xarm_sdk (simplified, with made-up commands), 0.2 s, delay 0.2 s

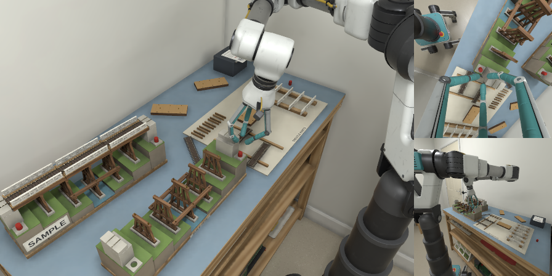R 328 -260 163, 16 -14 -98, 72 -66 21, 21, tips 0 -15 200, 15 9 200, -15 9 200. Base. Camera 500 481 817, -7 -75 -66, -100 9 0
arm.set_servo_cartesian([327.7, -259.8, 163.3, 167.9, -0.2, 47.8])
arm.set_gripper_position(103)
arm.move_thumb(0.0, -15.4, 199.6)
arm.move_index(15.3, 9.1, 199.8)
arm.move_middle(-15.3, 9.2, 200.0)
base.move(0.0, 0.0, 0.0)

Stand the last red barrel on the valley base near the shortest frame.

arm.set_servo_cartesian([277.2, -342.4, 178.8, 167.8, -0.1, 36.9])
arm.set_gripper_position(104)
arm.move_index(15.4, 9.1, 199.8)
arm.move_middle(-15.4, 9.1, 199.9)
base.move(0.0, 0.1, 0.0)
